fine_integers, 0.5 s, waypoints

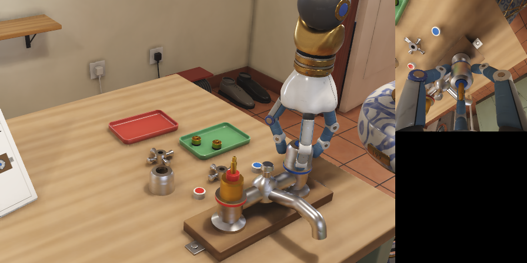R 457 66 96, 0 1 -100, -42 91 1, 45, tips 0 -30 146, 26 15 146, -27 15 146. Camera 970 632 556, -42 -76 -50, -88 47 4
45660,6607,9597,-6792,30606,121,4494,0,-3035,14629,2645,1497,14648,-2667,1513,14623

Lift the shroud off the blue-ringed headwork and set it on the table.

45684,6612,9610,-6988,30525,84,2450,0,-1896,14363,1176,712,14195,-1310,729,14169
